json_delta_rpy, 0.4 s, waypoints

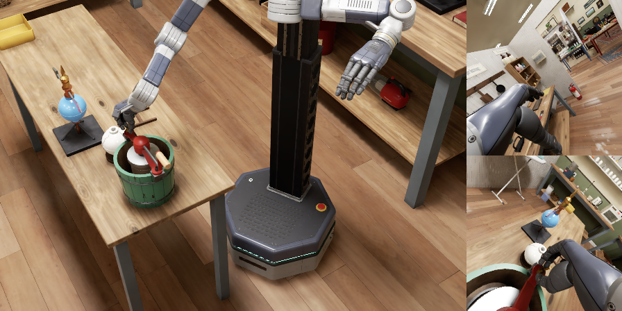R 505 -350 223, 0 0 -100, -24 -97 0, 17, tips 16 32 124, 23 63 125, 6 65 125, -10 40 66, -22 39 59. L 470 398 639, 46 -8 -88, -87 15 -47, 96, tips 15 12 123, 21 -106 124, 4 -106 125, -13 -107 122, -28 -104 102. Base. Camera 1650 742 1606, -61 -36 -71, -49 87 -2

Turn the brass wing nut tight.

{"right": {"position": {"x": 0.5, "y": 0.1, "z": 19.6}, "rotation": {"roll": 0.0, "pitch": 0.1, "yaw": 13.9}, "thumb": {"thumb_x": -0.6, "thumb_y": -0.1, "thumb_z": 0.0}, "middle": {"middle_x": -0.1, "middle_y": -3.0, "middle_z": -0.7}, "ring": {"ring_x": 0.0, "ring_y": 0.0, "ring_z": 0.1}, "little": {"little_x": 0.3, "little_y": 0.0, "little_z": -0.3}}, "left": {"position": {"x": 0.0, "y": -0.7, "z": 0.1}, "rotation": {"roll": -0.1, "pitch": 0.0, "yaw": 0.0}}, "base": {"forward": -0.2, "left": -0.3, "turn_left": 0.0}}
